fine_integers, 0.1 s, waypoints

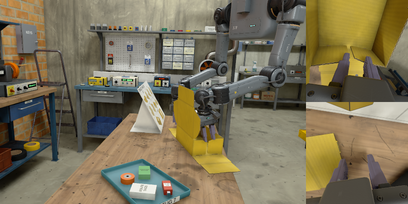R 329 -275 36, 0 0 -100, -16 -99 0, 43. L 388 172 86, -22 4 -97, -96 15 23, 31. Base. Camera 1067 1103 482, -37 -91 -20, -93 38 3
32913,-27456,3610,-31295,2522,-49,4252,38787,17240,8621,19369,-22745,-2687,3112,0,0,0

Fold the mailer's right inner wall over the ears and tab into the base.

32728,-27519,3280,-31295,2610,-52,4252,38181,17241,7580,19266,-22728,-2675,3278,34,-13,-7
